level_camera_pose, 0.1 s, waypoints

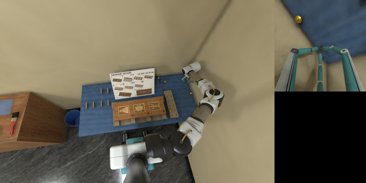R 532 1097 650, 17 98 12, -62 1 79, 20, tips 0 -16 200, 14 8 199, -14 8 200. Base. Camera 1156, -1 90 43, 100 1 0
R633774413517598512438501579020t500500500i500500500m500500500 B500500500

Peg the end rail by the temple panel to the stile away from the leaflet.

R633777413516598513438500579020m501500500
